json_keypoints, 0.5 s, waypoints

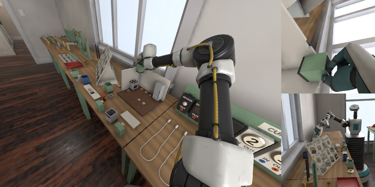R 627 -613 233, 14 -57 -81, 98 -6 21, 0, tips 15 41 124, 16 55 125, 6 46 62, -10 43 56, -22 42 51. Base. Head -45 30. Camera 146 -69 503, 51 -61 -61, -70 -71 13
{"arm": {"points": [609.8, -543.9, 329.4, 617.2, -612.3, 230.5, 636.8, -613.4, 234.8], "thumb": [15.0, 40.6, 123.8], "index": [16.2, 55.0, 125.0], "middle": [6.4, 45.6, 62.4], "ring": [-10.0, 43.1, 55.6], "little": [-21.8, 41.6, 50.8]}, "base": [0.0, 0.0, 0.000], "head": [-0.787, 0.523]}

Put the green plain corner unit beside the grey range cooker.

{"arm": {"points": [610.1, -543.9, 236.8, 617.5, -612.2, 138.0, 637.0, -613.3, 142.2], "thumb": [15.8, 48.2, 121.5], "index": [17.0, 47.8, 122.6], "middle": [6.4, 45.5, 62.2], "ring": [-10.1, 43.3, 55.4], "little": [-21.4, 41.6, 50.8]}}
